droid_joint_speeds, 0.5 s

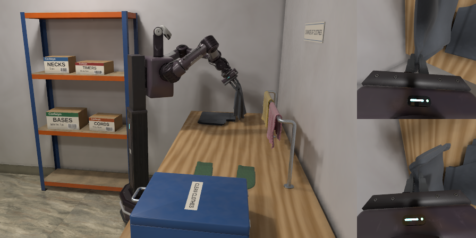R joints 132 20 -127 100 -74 -3 105, 595 -180 267, 53 -33 -78, -66 42 -62, 10. L joints 113 15 -112 72 -47 7 33, 700 -13 267, 53 -33 -78, -66 41 -62, 8. Torso joints 687. Base. Camera -648 -2221 674, 35 90 -26, 93 -36 0

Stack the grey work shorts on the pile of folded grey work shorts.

[-0.12, -0.04, -0.06, 0.05, 0.05, -0.16, 0.12, 0.95, -0.12, 0.06, -0.03, 0.09, 0.12, -0.16, -0.02, 0.95, 0.000, 0.000, 0.000, 0.000]
